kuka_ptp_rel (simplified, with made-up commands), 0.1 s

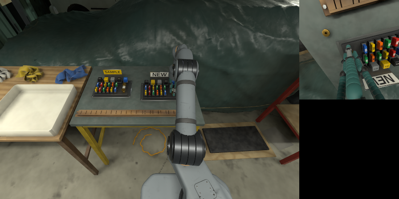R joints -20 25 62 50 -23 81 122, 702 5 54, -1 0 -100, -49 87 1, 24. Torso joints 783. Base. Head 0 49. Camera 19 169 755, 66 0 -75, 0 -100 0

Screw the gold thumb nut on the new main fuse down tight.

PTP_REL {A1 0.10, A2 -0.13, A3 0.11, A4 -0.17, A5 -0.04, A6 0.10, A7 -0.01}
GRIP(38.4)
